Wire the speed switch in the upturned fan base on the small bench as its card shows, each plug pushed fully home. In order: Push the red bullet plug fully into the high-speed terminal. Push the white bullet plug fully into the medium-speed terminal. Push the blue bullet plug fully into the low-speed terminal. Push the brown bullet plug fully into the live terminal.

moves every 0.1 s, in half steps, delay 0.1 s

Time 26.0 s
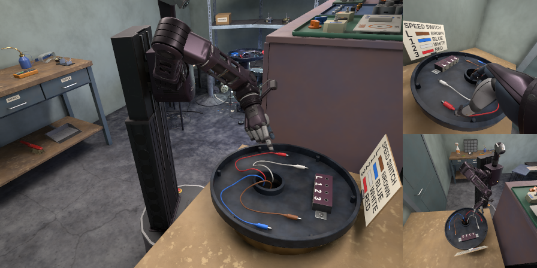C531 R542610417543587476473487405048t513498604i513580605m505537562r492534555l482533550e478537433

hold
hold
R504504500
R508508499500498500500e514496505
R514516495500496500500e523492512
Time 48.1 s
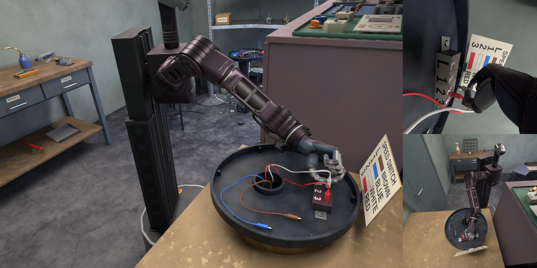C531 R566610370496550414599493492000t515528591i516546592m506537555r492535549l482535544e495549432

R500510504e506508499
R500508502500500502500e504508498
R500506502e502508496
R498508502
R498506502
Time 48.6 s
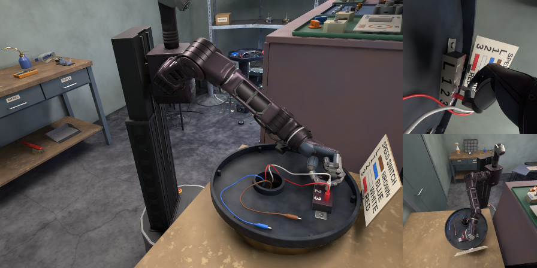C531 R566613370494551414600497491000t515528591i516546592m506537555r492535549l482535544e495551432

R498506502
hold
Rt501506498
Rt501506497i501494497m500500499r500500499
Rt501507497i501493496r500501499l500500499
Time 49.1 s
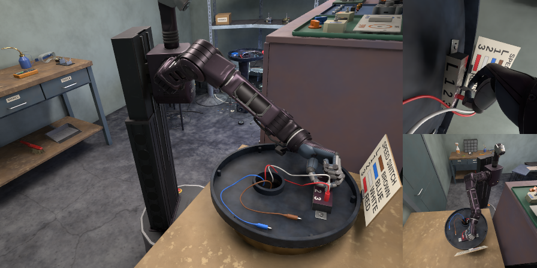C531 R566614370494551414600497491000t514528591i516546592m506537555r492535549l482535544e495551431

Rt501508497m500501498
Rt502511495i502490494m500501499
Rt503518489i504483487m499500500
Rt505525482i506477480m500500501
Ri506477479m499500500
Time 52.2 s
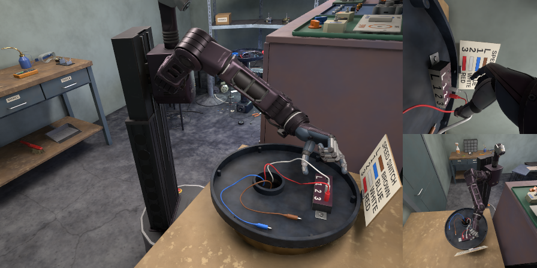C531 R563603378489563423594482472048t513498604i512581605m505536562r492534555l482533549e491543434

R461466486530544459500
R458480482528544458500
R456488478528542460500
R454492478528542460500
R454496476528542460500
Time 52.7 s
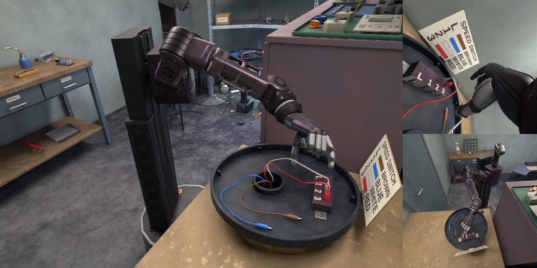C531 R553598374491584447566465434048t513498604i512581605m505536562r492534556l482533550e481543430

R452498475528542460500
R452498475528542460500
R452498475528542460500e454532478
R452502475528542458500e454536478
R452506475528542460500t499500499
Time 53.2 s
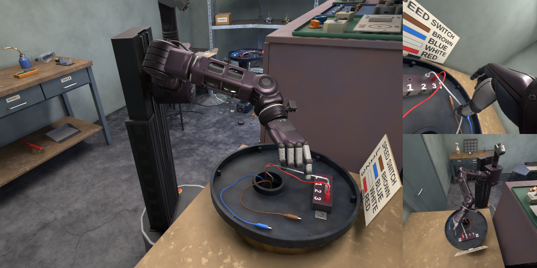C531 R543599368506595469529469410048t513498604i512581605m505536562r492534556l482533550e472548426

R450510475528544460500
R450514479528542460500
R452524479528542460500t498499500
R454534482528542460500
R457548484528540462500t500500501
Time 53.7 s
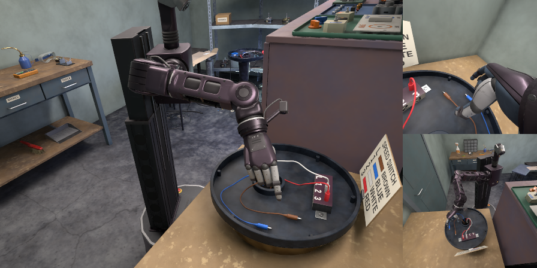C531 R531604362535593488481494402048t512497603i512581605m505536562r492534556l482533550e459559421

R463552488523536466500
R472542493516526475500
R482526496512518483500
R490512499
R496504502502504498500
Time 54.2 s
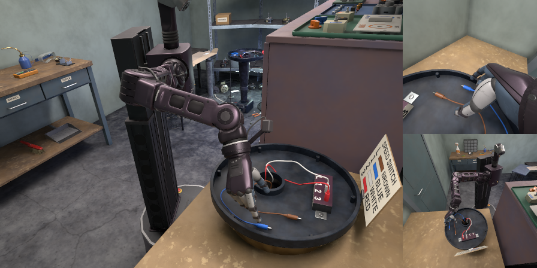C531 R525613359551586492462514409048t512498604i512581605m505536562r492534556l482533550e454563421

hold
R502498502
hold
hold
R500504502500502500500
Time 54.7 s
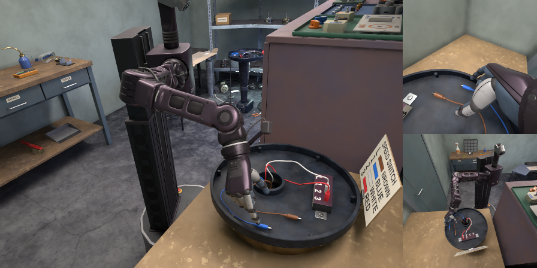C531 R525613359551586492461514409048t512498604i512581605m505536562r492534556l482533550e454563420

R502510502500504500500
R502518502500506500500
R502524502500506500500
R502526502500506500500
R502522504
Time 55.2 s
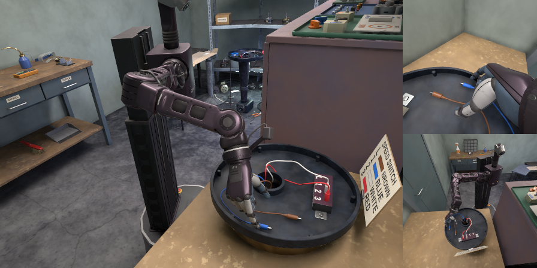C531 R525617359550586490458514410048t512498604i512581605m505536562r492534556l482533550e455565420

R505514509
R508510517
R510504523
R512500525
R512498527
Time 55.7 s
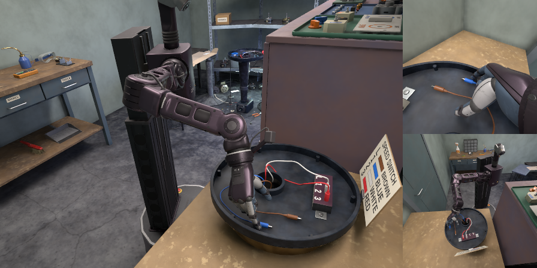C531 R527620362550586489457514411048t512498604i512581605m505536562r492534556l482533550e456566420

R512496525
R505482513
R500470498
R497470494
R496480496
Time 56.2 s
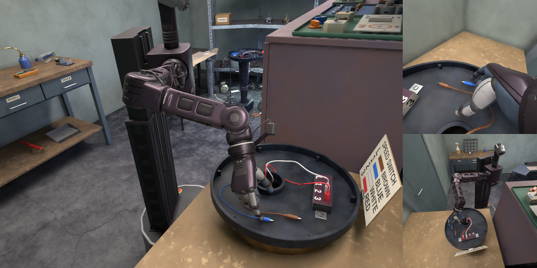C531 R528616365550586489457514411048t512498604i512581605m505536562r492534556l482533550e455564420

R498488500
hold
hold
hold
R500502500498498500500t501504496i500493492
R500502498498498502500t501510490i501488487
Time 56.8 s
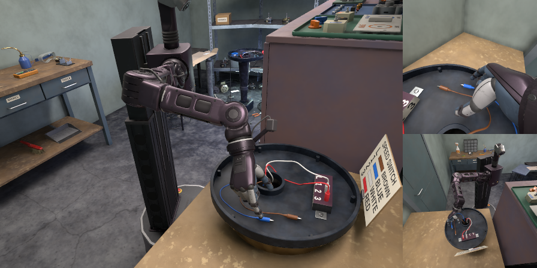C531 R528614364550586489457514411048t512498604i512581605m505536562r492534556l482533550e455564420

R500504498496496502500t500511487
R498506496496494502500t500510489i501491493
R499506494496494502500t500509494i501490498
R497506494494494501500t501510498i501488500
R499508494494494501500t501509499i500497499
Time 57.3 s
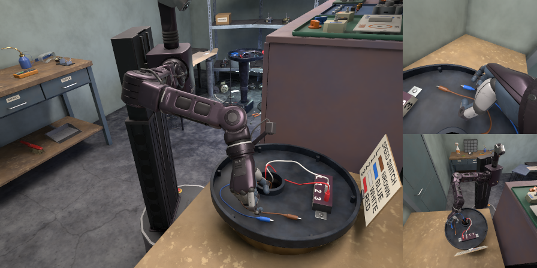C531 R528616363550586489460511409026t513512591i514565592m505536562r492534556l482533550e455564420

R499506494494492503500t501511497i501492496m500500498r500500498l500500499
R499508494496492504500t500505500i500497500m500501500r499500500l500500501
R499508494494494501500t500501500i501492498m500500499r500500499l500500499
R499508494494494501500t501509497i503485494m500500498r500500498l500500498
R497506494494494501500t500500501i500500501m500500501r500500501l500500501
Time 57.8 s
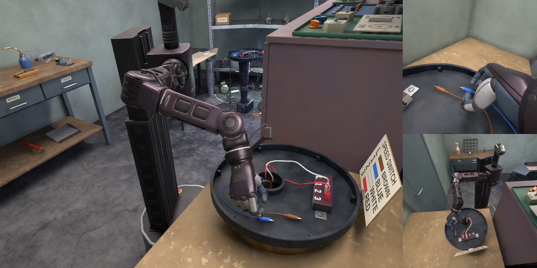C531 R527618361549586487466506406009t514523590i515555591m505537562r491534555l482533550e455564420

R497506494496494502500t501507498i501495499m500500499r500500499l501500500
R499508494496494502500t500495502i498510504m500500502r500500502l500500502
R501510494496494502500i498506502
R498512496496496502500r500500501
R498514500496498502500t500498501
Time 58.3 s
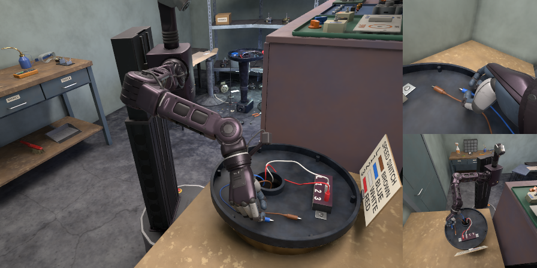C531 R527621358548587486471501404008t515524590i515554591m505536562r492534556l482533550e455565420

R500516502498498502500
R500514502
R500512502
R500510502
R502508502
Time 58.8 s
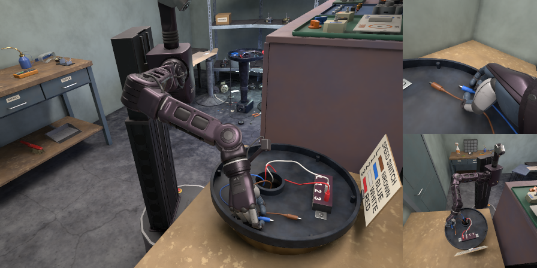C531 R526624358548587486472500404010t515523591i514555592m505536562r492534556l482533550e455567419

hold
hold
Rt500505500i501495500
hold
hold
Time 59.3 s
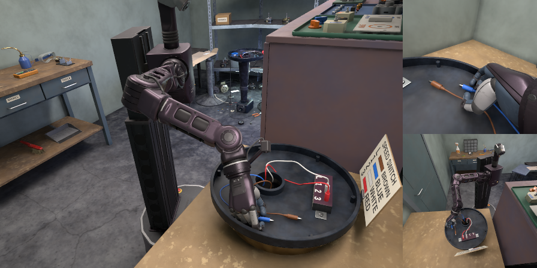C531 R526625358548587486472500404007t515525590i515553592m505536562r492534556l482533550e455567419

Ri500495500
Ri500495500
Rt499501500i500495500
Rt499498500i500499500
Rt500502498i501496498m500500499r500500499l500500499
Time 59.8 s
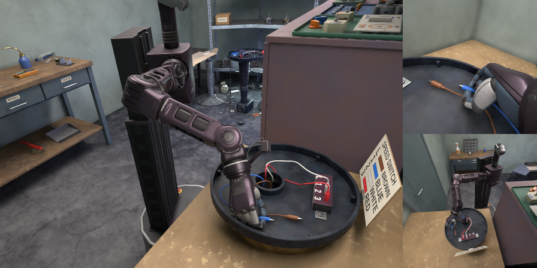C531 R526625358548587486472500404001t515528591i515547592m505536562r492534556l482533550e455567419

Rt500506497i501493496m500500497r500500497l500500498
Rt500508497i501492496l501500498
Rm500500497l501500498
Ri501494497m500500497r500500498l501500498
R500500502i501493497r500500498
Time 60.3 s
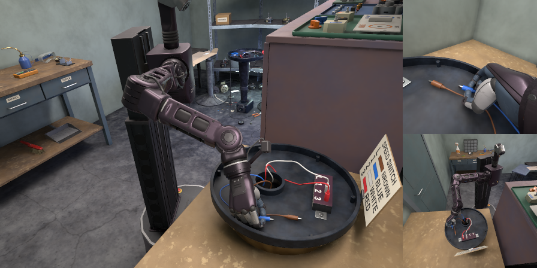C531 R527625358548587486472500404000t515529590i516546591m505536558r492534552l483533547e455567419

Rt500508497m500500497r500500498l500500498
Rr500500498l500500498
Rm500500497r500500498
R500498502
R500492502i502492496r500501498l500501498
R502478502t500507497i501493496m500501499
R502462502498496502500t501505498i501495498m500501499
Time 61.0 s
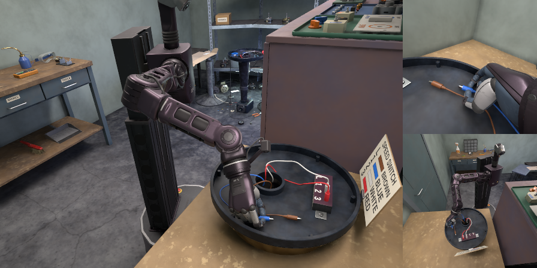C531 R526624358548587486472500404000t515529590i517546592m506536554r492534549l482534544e455567419

R503440506489488513500t500504498i499496498m500501500r499501499l500501500
R505420513479474528500m500500501r499501500
R514416517472466538500l500500501
R524428520468460541500t501504498
R536448523468460541500
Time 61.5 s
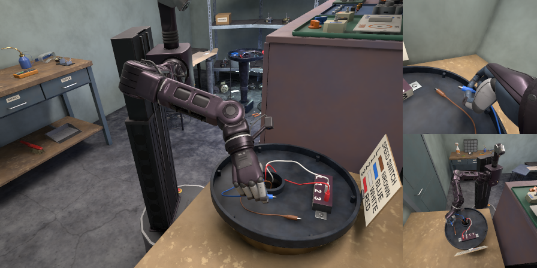C531 R528608360533592480492482402001t514528590i516546592m506537554r491535548l482535544e455558422

R544464528468460541500
R551476531468460541500
R555484531468460541500
R557490531468460541500
R559492534468460541500
